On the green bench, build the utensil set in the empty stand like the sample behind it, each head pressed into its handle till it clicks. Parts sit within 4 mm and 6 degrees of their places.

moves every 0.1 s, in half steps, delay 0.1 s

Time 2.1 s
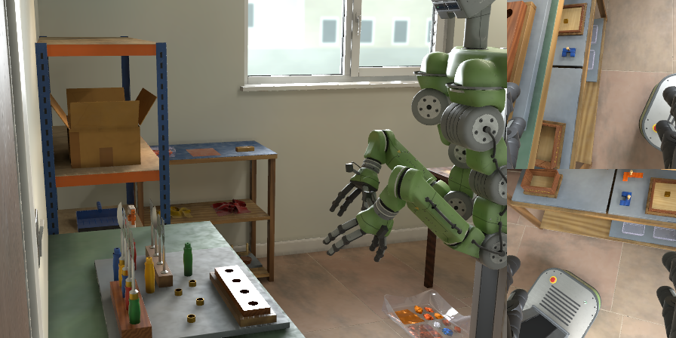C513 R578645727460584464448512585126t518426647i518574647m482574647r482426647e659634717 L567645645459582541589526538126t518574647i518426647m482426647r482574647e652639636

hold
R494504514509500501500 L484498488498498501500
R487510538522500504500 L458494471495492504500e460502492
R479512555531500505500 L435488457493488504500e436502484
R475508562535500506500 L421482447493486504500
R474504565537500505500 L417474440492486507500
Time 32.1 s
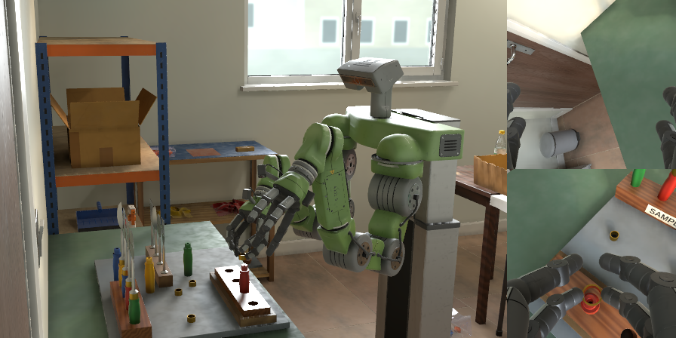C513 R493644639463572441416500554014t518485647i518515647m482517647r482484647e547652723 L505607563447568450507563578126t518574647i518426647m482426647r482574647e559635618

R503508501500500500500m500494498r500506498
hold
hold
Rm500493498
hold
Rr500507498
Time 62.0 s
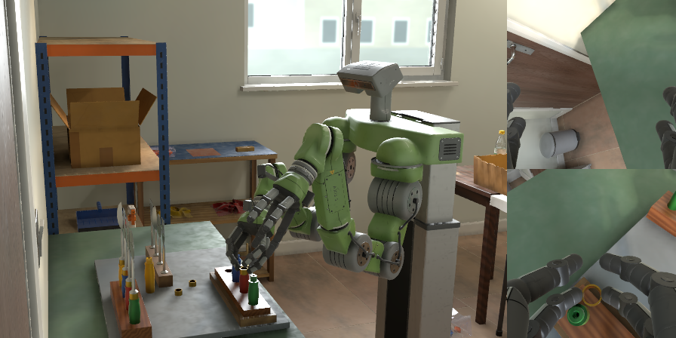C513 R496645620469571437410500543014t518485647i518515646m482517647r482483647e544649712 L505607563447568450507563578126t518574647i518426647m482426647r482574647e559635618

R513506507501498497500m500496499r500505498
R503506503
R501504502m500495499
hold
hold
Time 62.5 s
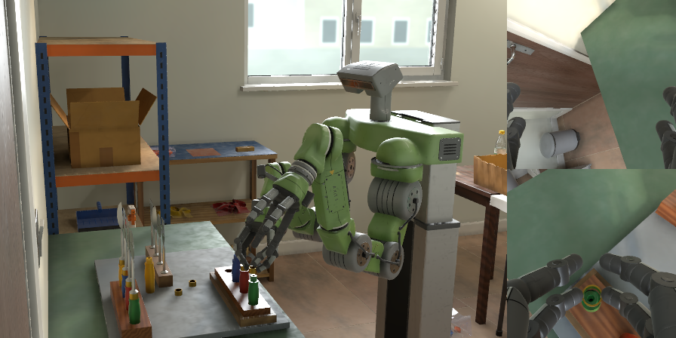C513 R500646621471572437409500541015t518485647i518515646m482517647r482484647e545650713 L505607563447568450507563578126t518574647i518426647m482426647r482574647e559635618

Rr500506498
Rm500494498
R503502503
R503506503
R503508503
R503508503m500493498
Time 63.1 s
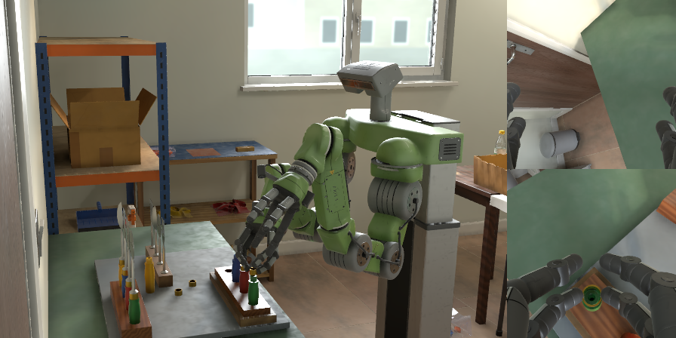C513 R500647621472572437409500541015t518485647i518515646m482516647r482484647e546651714 L505607563447568450507563578126t518574647i518426647m482426647r482574647e559635618

R503508501r500507499
R501508502r500507498
R501510504
R501510504
R501508502m500493497
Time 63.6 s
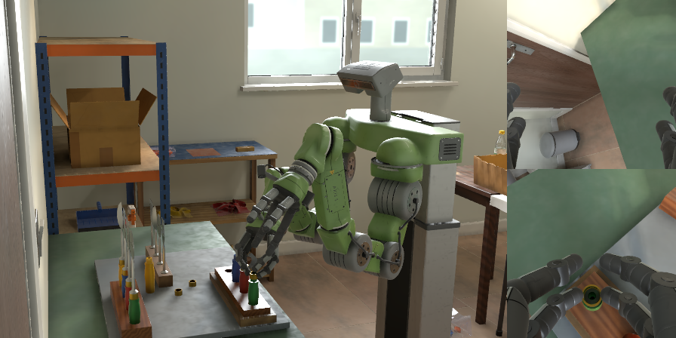C513 R500650621472572437409500541015t518485647i518515646m482516647r482484647e546653715 L505607563447568450507563578126t518574647i518426647m482426647r482574647e559635618

R501506502r500508497
Rm500492497
hold
hold
Rt500495500i500505500m500498498r500502498
Rt500489499i500511500m500505498r500495498
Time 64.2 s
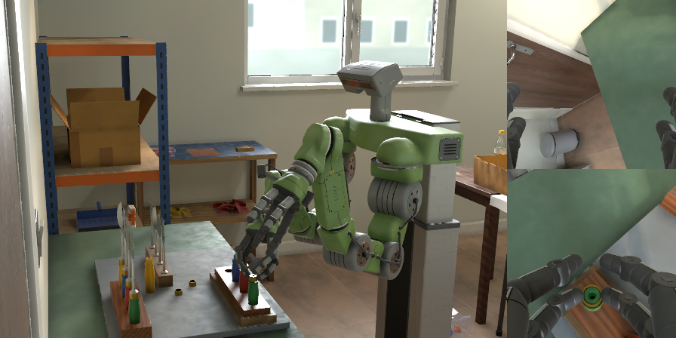C513 R500651621471572437409500541016t518484647i518516646m482516646r482484647e546653715 L505607563447568450507563578126t518574647i518426647m482426647r482574647e559635618

Rt500488499i500512500m500509498r500491498
Rt500492500m500510499r500490499
Rm500508501r500492501
hold
Rm500502502
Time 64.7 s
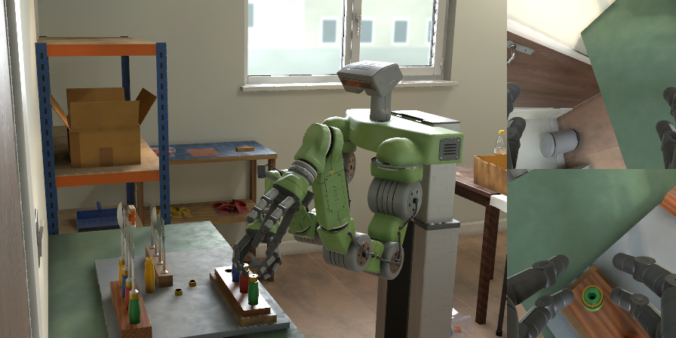C513 R500651621472572437409500541039t518472647i518528646m482527645r482473646e546653715 L505607563447568450507563578126t518574647i518426647m482426647r482574647e559635618

Rm500501501r500499501
R502490506
R504476511
R489470518500502500500
R463478524500506500500
R438484530500510500500t500502500i500498500m500498500r500503500e471490501
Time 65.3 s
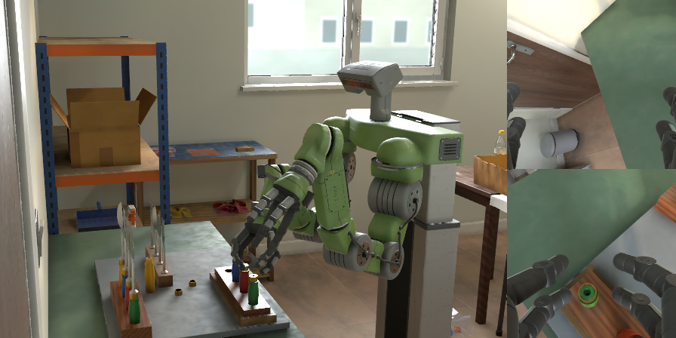C513 R497647624470572437410500543040t518472647i518528646m482528646r482472647e545651715 L505607563447568450507563578126t518574647i518426647m482426647r482574647e559635618

R418490538502514499500t500506498i500492498m500492498r500508498e465492502
R412498546502518499500t500502500i500498500m500498500r500502500e464494507
R414508554502522499500t500499500m500501500r500499500e471500513
R422522560502524499500i500503501m500503501e479512521
R434538564502526499500
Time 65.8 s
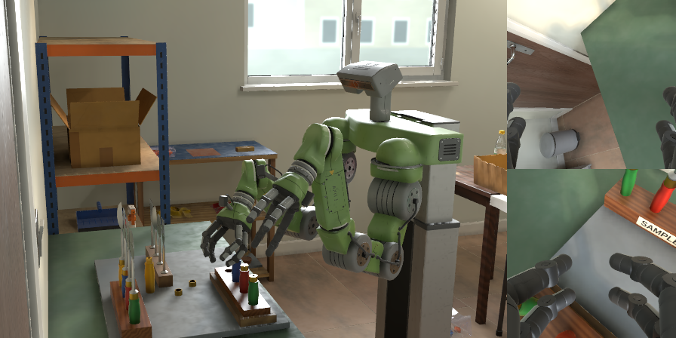C513 R474648636461573444418500557035t518474646i518525646m482526646r482475646e537650718 L505607563447568450507563578126t518574647i518426647m482426647r482574647e559635618

R448550570502528499500
R460558573502528499500
R465560578502528499500
R468558579502526499500
R466554580502524499500
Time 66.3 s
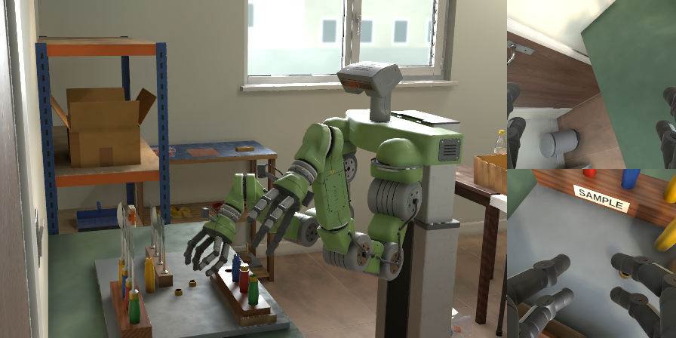C513 R462663656450575456435500576037t518473646i518526646m482526646r482474646e539660728 L505607563447568450507563578126t518574647i518426647m482426647r482574647e559635618

R468552579502520499500
R472544565502516499500
R481536546502510499500
R489526524
R495518510500502500500
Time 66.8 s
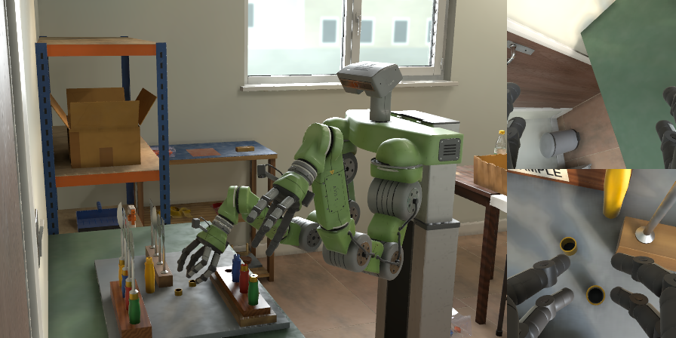C513 R456674671446576463444500583037t518473646i518526646m482526646r482474646e542666735 L505607563447568450507563578126t518574647i518426647m482426647r482574647e559635618

R498510501
R500506500
hold
R501500502
hold
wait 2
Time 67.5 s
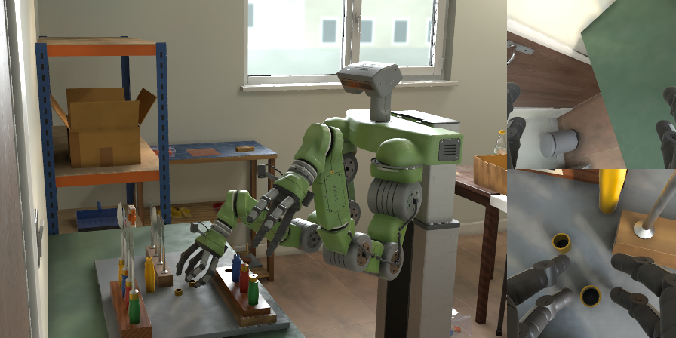C513 R455676671445576464445500583037t518473646i518526646m482526646r482474646e542666735 L505607563447568450507563578126t518574647i518426647m482426647r482574647e559635618

R505498503t500501500i500498500m500498500r500502500
Rt500505499i500493498m500492498r500507498
Rt500505500i500496500m500495500r500504500
Rt500509500i500492500m500496500r500508500
Rt500503501i500497501m500497501r500502501
Rt500504501i500496501m500496501r500504501
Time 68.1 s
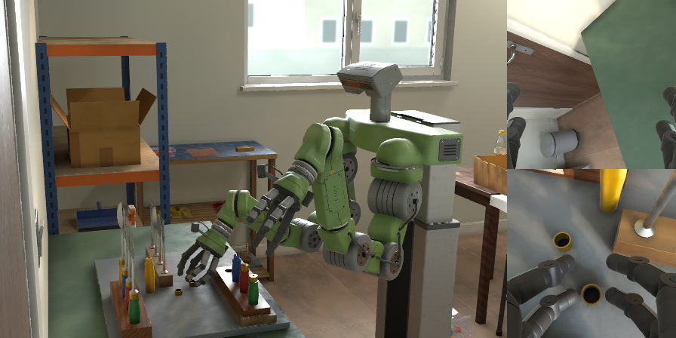C513 R456676671445575464445500583026t518479646i518521646m482521646r482479646e542667736 L505607563447568450507563578126t518574647i518426647m482426647r482574647e559635618

Rt500503500i500496500m500496500r500504500
Rt500502499i500498499m500498499r500502499
Rt500506497i500492497m500492497r500508497
R503496501t500509497i500488496m500488496r500512496
R507474496500498500500i500489496m500488496r500512496
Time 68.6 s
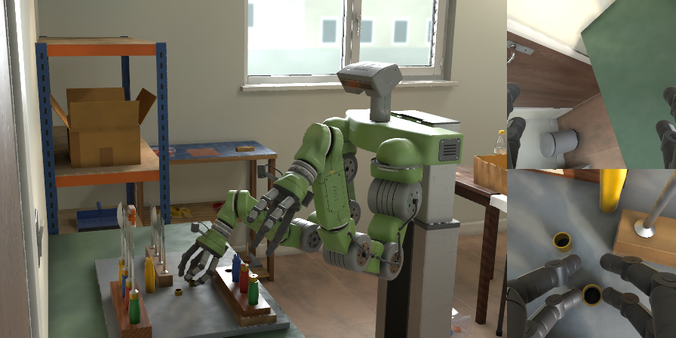C513 R456676671445576464445500583011t518486645i518513645m482517646r482484646e542666736 L505607563447568450507563578126t518574647i518426647m482426647r482574647e559635618

R512452486500496500500i500493498
R527440465500492500500t500494503i500508504m500499501r500501501
R541436443500488500500
R549434435500486500500
R550430438500484500500
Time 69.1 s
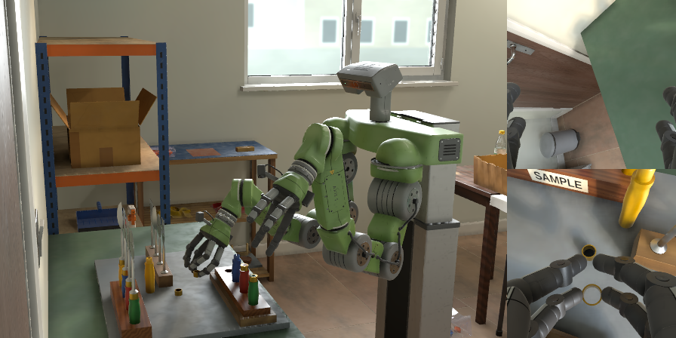C513 R462663661448576460439500579011t518486646i518513646m482517647r482483647e540659729 L505607563447568450507563578126t518574647i518426647m482426647r482574647e559635618

R554426452500482500500m500497500
R563424472498482501500i500501500m500497499r500503499
R573430500497482499500m500496499
R578444522499484498500
R566472532500488500500r500504499
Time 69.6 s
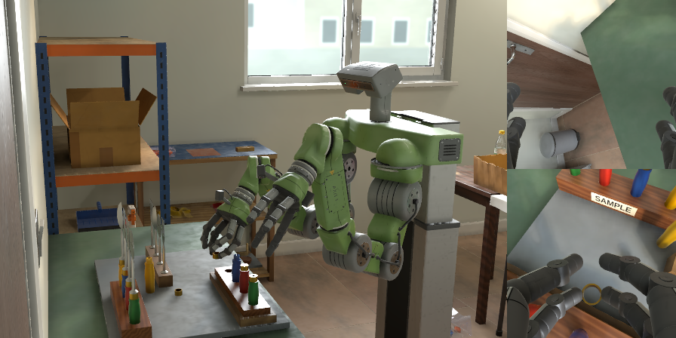C513 R479645653455575452428500569014t518485647i518515647m482517647r482483647e544650727 L505608562447568450507563578126t518574647i518426647m482426647r482574647e559635618

R549498531500492500500
R527514521m500496499
R509518510501498497500m500495498r500505498
R501516504
R501510504
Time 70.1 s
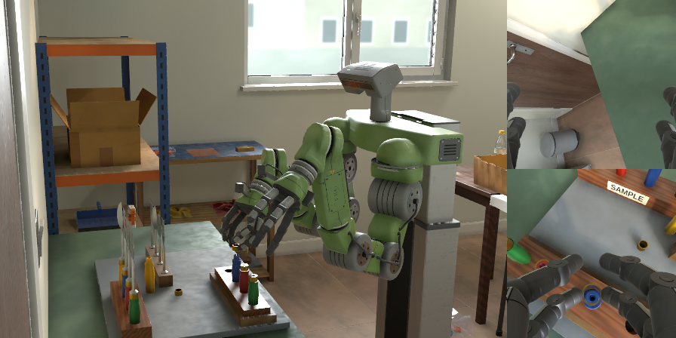C513 R488645657457575450424500565014t518485647i518515647m482516647r482483647e548653731 L505607563447568450507563578126t518574647i518426647m482426647r482574647e559635618

Rm500495498
Rr500505498
R501498502r500506498
hold
Rm500494498
